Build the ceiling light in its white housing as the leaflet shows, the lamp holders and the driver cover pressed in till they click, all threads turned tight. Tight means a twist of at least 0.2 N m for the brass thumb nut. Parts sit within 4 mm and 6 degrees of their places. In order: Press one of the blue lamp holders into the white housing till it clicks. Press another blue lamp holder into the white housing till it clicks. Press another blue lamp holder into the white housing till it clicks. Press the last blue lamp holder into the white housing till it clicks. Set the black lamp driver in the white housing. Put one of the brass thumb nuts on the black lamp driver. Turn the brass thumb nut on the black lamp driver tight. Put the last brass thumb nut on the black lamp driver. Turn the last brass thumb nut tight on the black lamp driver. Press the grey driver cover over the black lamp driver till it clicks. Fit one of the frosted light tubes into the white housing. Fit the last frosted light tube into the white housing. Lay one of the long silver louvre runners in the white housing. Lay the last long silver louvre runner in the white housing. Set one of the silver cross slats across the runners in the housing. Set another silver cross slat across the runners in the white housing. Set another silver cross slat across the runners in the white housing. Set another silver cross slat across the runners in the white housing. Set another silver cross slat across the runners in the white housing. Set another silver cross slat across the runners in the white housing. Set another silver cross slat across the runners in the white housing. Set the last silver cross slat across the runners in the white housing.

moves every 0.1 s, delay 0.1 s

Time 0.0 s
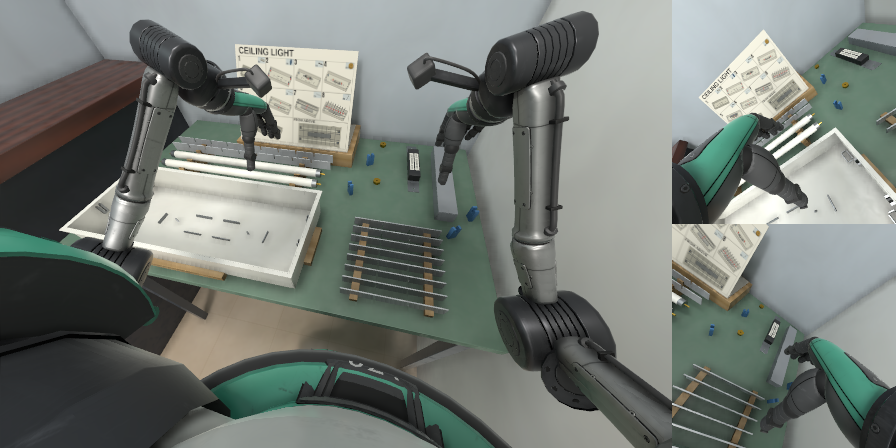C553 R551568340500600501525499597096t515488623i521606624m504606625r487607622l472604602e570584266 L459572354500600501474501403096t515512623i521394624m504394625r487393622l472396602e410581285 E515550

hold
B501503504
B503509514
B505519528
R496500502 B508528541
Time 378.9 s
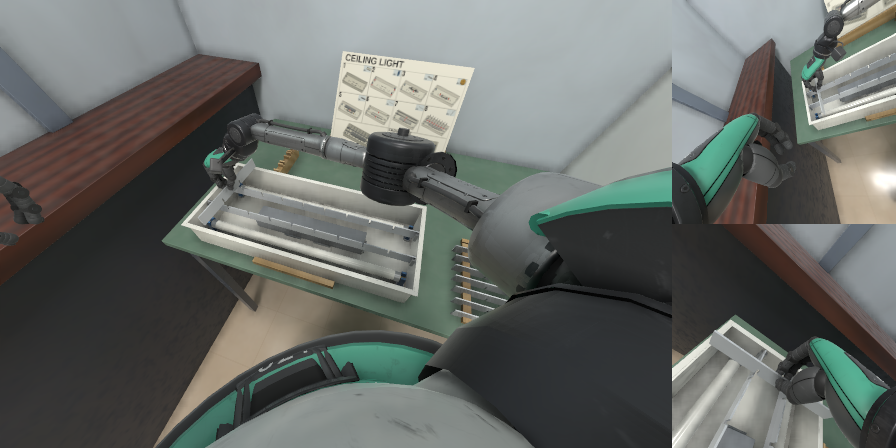C554 R423614364493600502405492529000t515542623i523554625m506553625r490543556l478542551e522557315 L391563292500600500504500400018t515470624i524437625m506436625r490460566l479460559e382559196 E478553

Rt504536478i496479489m499481488
hold
hold
hold
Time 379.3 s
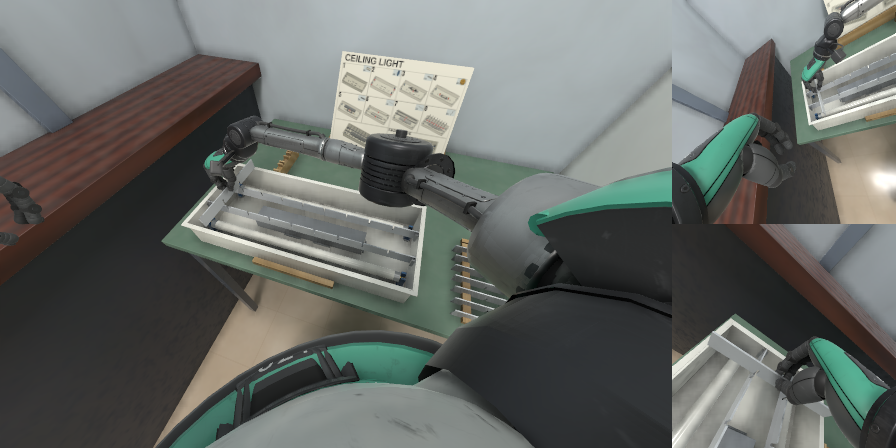C554 R423615364492600503405492529000t515542623i524553625m506553625r490543556l478542551e522557315 L391563292500600500504500400018t515470624i524437625m506436625r490460566l479460559e382559196 E478553

hold
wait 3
R502500500502499502500e508500504
R503501500503499504500e514502505
R504502501504499506500
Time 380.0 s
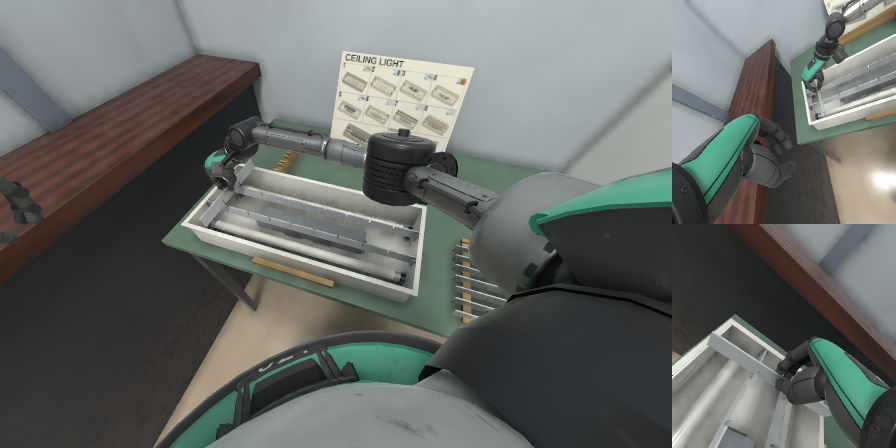C554 R424615364490599505405489528000t515542623i524553625m506553625r490543556l478542551e525557317 L391563292500600500504500400018t515470624i524437625m506436625r490460566l479460559e382559196 E478553

R504502501504500506500
R503503501
R501504500
R499504499
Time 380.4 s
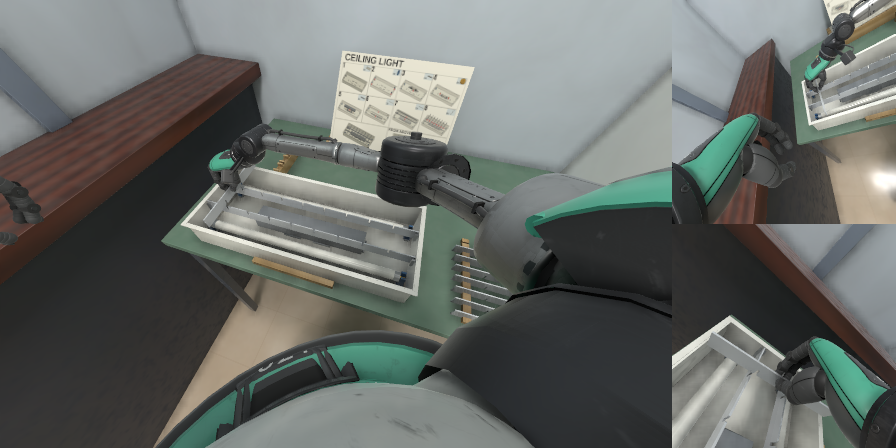C554 R424616365484598508406483528000t515542623i524553625m506553625r490543556l478542551e529559317 L391563292500600500504500400018t515470624i524437625m506436625r490460566l479460559e382559196 E478553

R499503499
R500502498
R500502497
R500503498
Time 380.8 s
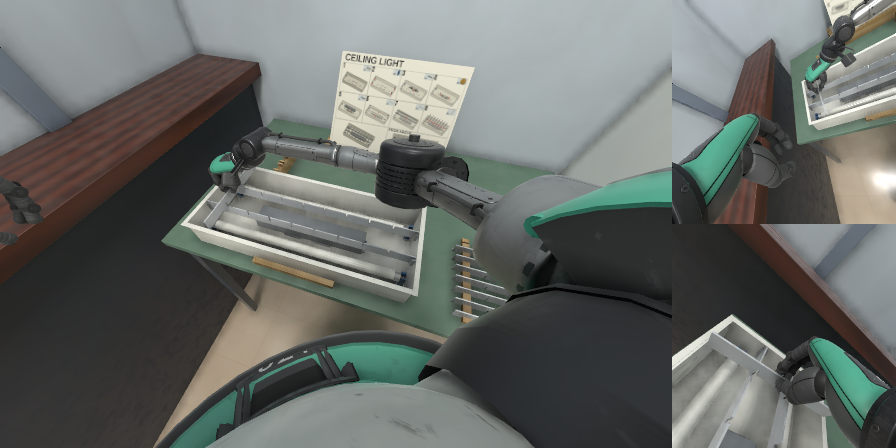C554 R424617364485598508406483528000t515542623i524553625m506553625r490543556l478542551e529560317 L391563292500600500504500400018t515470624i524437625m506436625r490460566l479460559e382559196 E478553

R500503499499499500500
R500504500498499501500
R500505501497500501500
R500506501
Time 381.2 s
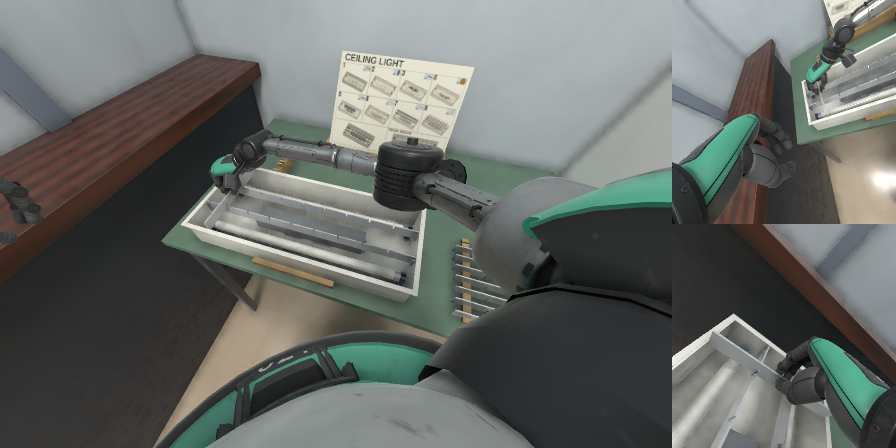C554 R424619364484598506405483528000t515542623i524553625m506553625r490543556l478542551e527561316 L391563292500600500504500400018t515470624i524437625m506436625r490460566l479460559e382559196 E478553

R501505500499500500500
hold
hold
R500500500
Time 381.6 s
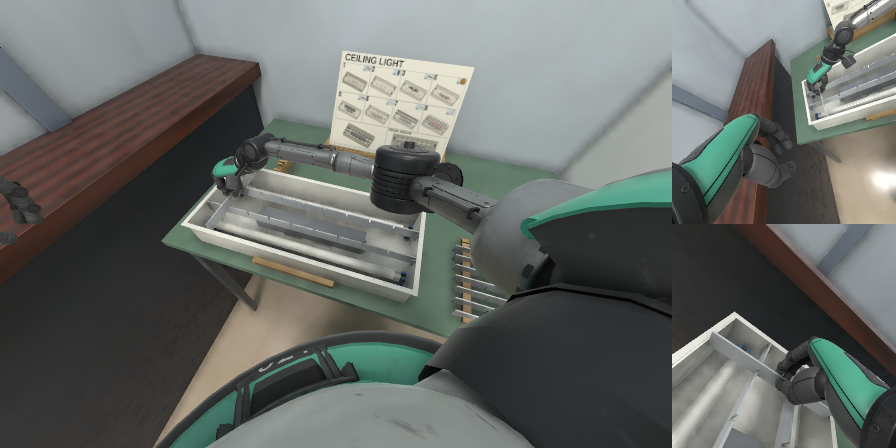C554 R424621364484599505405483528000t515542623i524553625m506553625r490543556l478542551e527562315 L391563292500600500504500400018t515470624i524437625m506436625r490460566l479460559e382559196 E478553

hold
hold
Rt504536479
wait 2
R500499501
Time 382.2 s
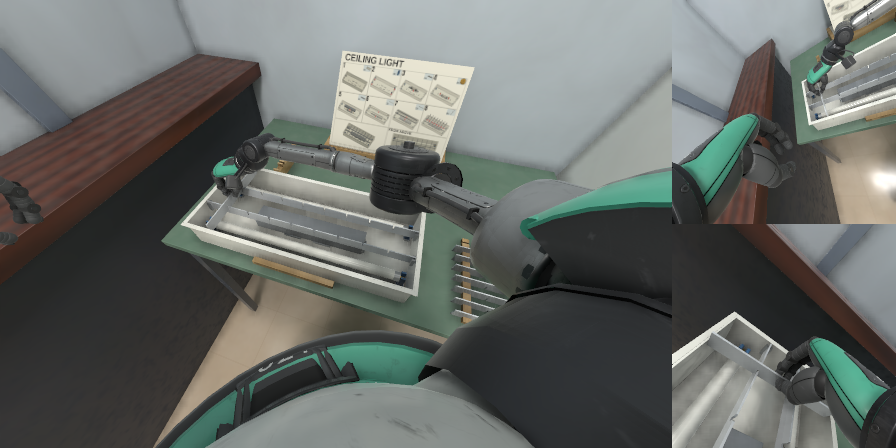C554 R424621364484599505405483528000t515542623i524553625m506553625r490543556l478542551e527562315 L391563292500600500504500400018t515470624i524437625m506436625r490460566l479460559e382559196 E478553

R500499501500501500500
R500502501
R500504500
R500506500
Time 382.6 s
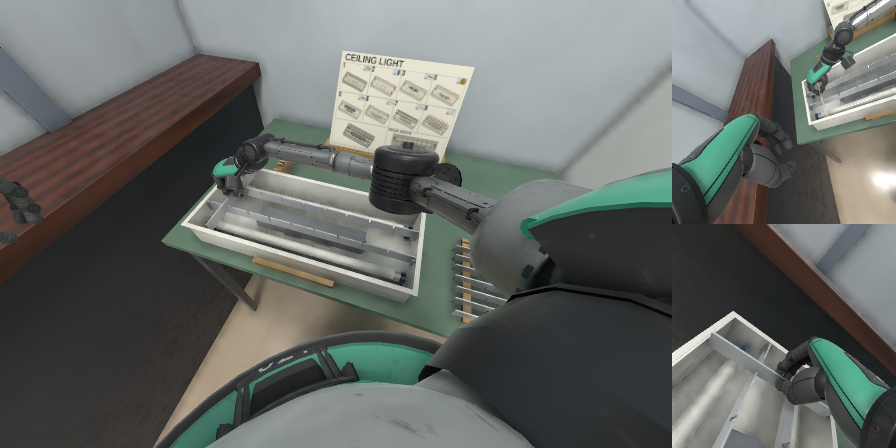C554 R424622364484599505406483529000t515542623i524553625m506553625r490543556l478542551e526562315 L391563292500600500504500400018t515470624i524437625m506436625r490460566l479460559e382559196 E478553

R500507500
R500507500
R500506500
R500504500
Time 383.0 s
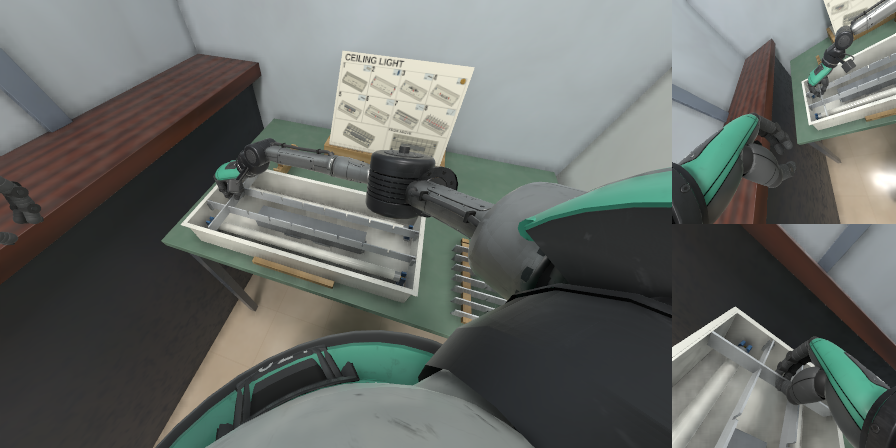C554 R424625365484599505406483529000t515542623i524553625m506553625r490543556l478542551e525563314 L391563292500600500504500400018t515470624i524437625m506436625r490460566l479460559e382559196 E478553

R500503500
hold
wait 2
Rt502519492i498489495m499490494
Rt501500500i500499500m500499500
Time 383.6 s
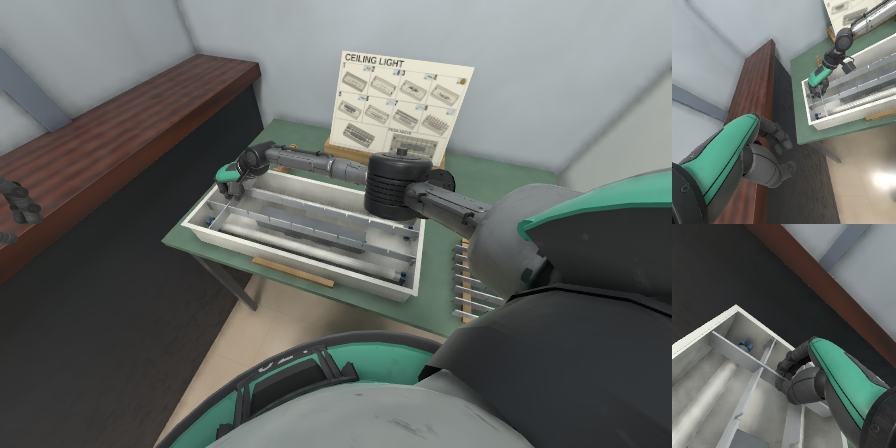C554 R424626365484599505406483529000t515542623i524553625m506553625r490543556l478542551e524563313 L391563292500600500504500400018t515470624i524437625m506436625r490460566l479460559e382559196 E478553

Rt500499500i500501500m500501500
Rt500499500i499502500m501502500
Rt499499499i499502499m500502499
Ri500503500m500503500
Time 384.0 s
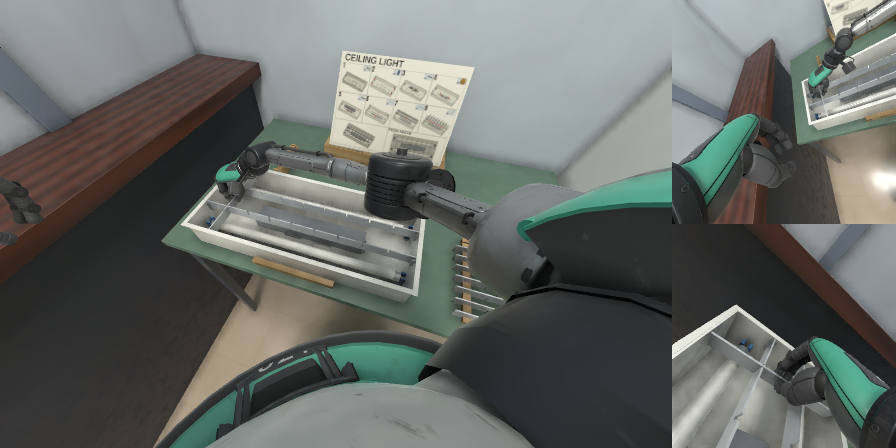C554 R424626365484599505406483529002t515539624i524555625m506555625r490543556l478542551e524563313 L391563292500600500504500400018t515470624i524437625m506436625r490460566l479460559e382559196 E478553

Rt500494500i500506500m500505500r500500503l500499503
Rm500505501r500499504
Rr500498507l501498506
hold
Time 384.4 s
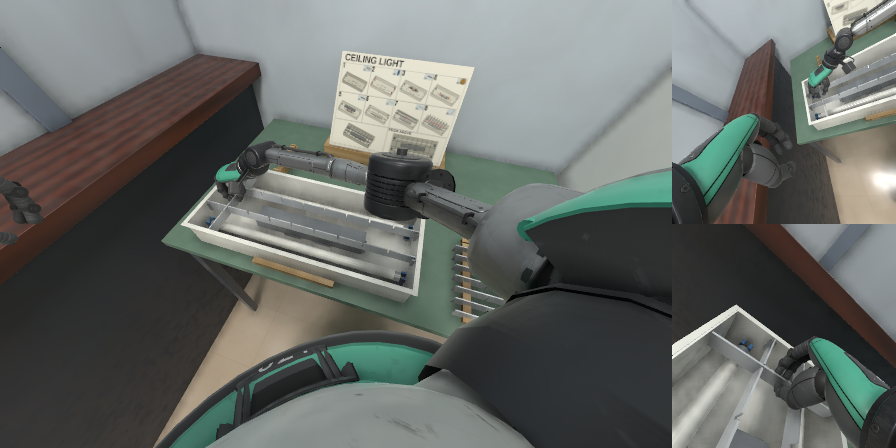C554 R424626365484599505406483529012t515534624i524561625m506561625r490542559l478540554e524563313 L391563292500600500504500400018t515470624i524437625m506436625r490460566l479460559e382559196 E478553

Rt500499501r500500504l500500503
Rr500500502l500500502
Rr500500502l500500502
R500498499
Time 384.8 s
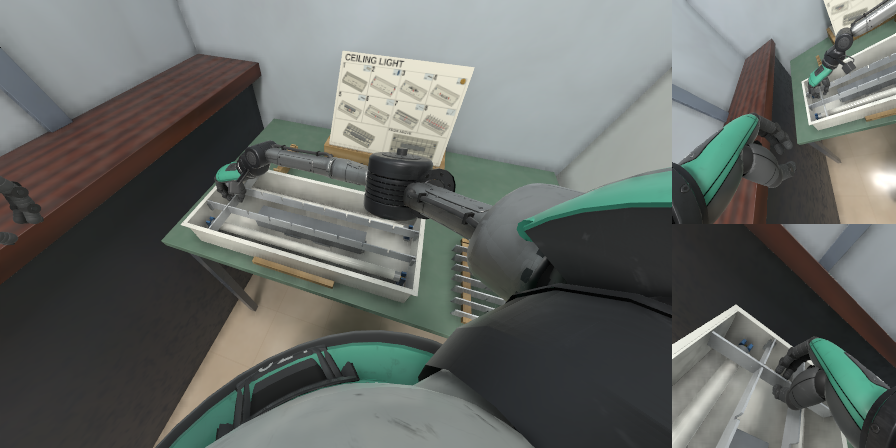C554 R424626365484599505406483529014t515532625i524562625m506561625r490541565l478539558e524563313 L391563292500600500504500400018t515470624i524437625m506436625r490460566l479460559e382559196 E478553

R500493499r500499502
R501485500
R501477501
R500468500
